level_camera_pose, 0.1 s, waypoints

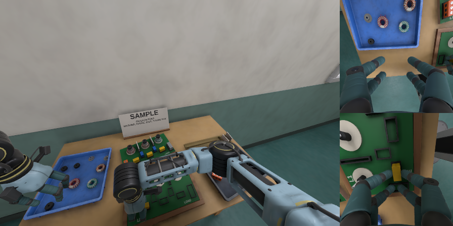R -116 547 144, 0 100 0, 18 0 -98, 14, tips 19 -14 129, 19 16 129, -19 10 131, -19 -11 130. L -371 412 141, 0 100 0, 98 0 19, 44, tips 19 30 131, 19 -30 131, -19 -30 131, -19 31 131. Base. Camera 587, 0 58 81, 100 0 0
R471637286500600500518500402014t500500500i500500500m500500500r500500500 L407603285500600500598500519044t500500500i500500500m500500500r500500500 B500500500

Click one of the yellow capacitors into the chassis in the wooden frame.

R471634286500600500517500401000t500502501i500496499 Lt500499500i500501500m500501500 B501500500
